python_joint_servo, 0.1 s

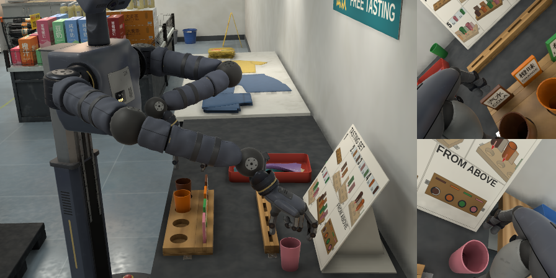R joints 84 27 -108 50 83 -36 26, 751 -238 106, 0 0 -100, 99 12 0, 80, tips 15 -1 125, 24 94 126, 7 94 125, -10 40 66, -22 39 60. L joints 83 10 -109 131 46 -107 136, 347 9 135, 0 0 -100, -97 -23 0, 73, tips 15 -3 125, 24 -90 126, 6 -91 126, -10 -40 66, -22 -39 60. Torso joints 738. Base. Camera 1020 -1343 785, -38 86 -35, 92 39 -4
right.servo_j([1.464, 0.472, -1.882, 0.878, 1.443, -0.626, 0.458])
right.gripper.move(0.080)
right.move_thumb(0.015, -0.001, 0.125)
right.move_index(0.024, 0.094, 0.126)
right.move_middle(0.007, 0.094, 0.125)
right.move_ring(-0.010, 0.040, 0.066)
right.move_little(-0.022, 0.039, 0.060)
left.servo_j([1.444, 0.174, -1.900, 2.285, 0.798, -1.869, 2.366])
left.gripper.move(0.073)
left.move_thumb(0.015, -0.003, 0.125)
left.move_index(0.024, -0.090, 0.126)
left.move_middle(0.006, -0.091, 0.126)
left.move_ring(-0.010, -0.040, 0.066)
left.move_little(-0.022, -0.039, 0.060)
torso.move(0.738)
base.move(0.000, 0.000, 0.000)

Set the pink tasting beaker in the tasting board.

right.servo_j([1.458, 0.471, -1.881, 0.872, 1.445, -0.621, 0.455])
right.move_little(-0.021, 0.039, 0.060)
left.servo_j([1.539, 0.248, -1.935, 2.299, 0.815, -1.771, 2.318])
left.move_little(-0.021, -0.039, 0.060)
